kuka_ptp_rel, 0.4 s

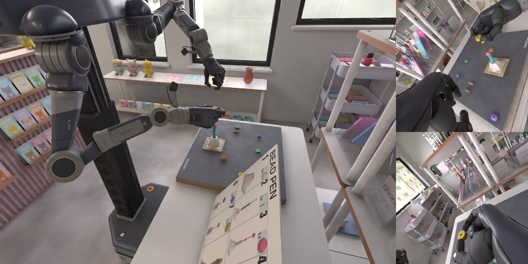R joints 77 26 -117 112 0 -22 104, 457 33 201, 25 93 -27, 97 -26 0, 7, tips 18 30 106, 18 62 108, 7 44 69, -10 41 61, -21 40 56. L joints 77 103 -106 124 81 -34 17, 400 211 203, 0 0 -100, -82 57 0, 15, tips 17 -26 106, 17 -69 108, 6 -43 74, -10 -41 66, -22 -39 59. Torso joints 705. Base. Camera 602 -642 577, -26 78 -58, 96 29 -4

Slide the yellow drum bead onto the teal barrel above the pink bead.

R: PTP_REL {A1 1.71, A2 -0.01, A3 -1.93, A4 -1.08, A5 0.63, A6 1.35, A7 1.00}
R: GRIP(5.2)
L: GRIP(15.3)
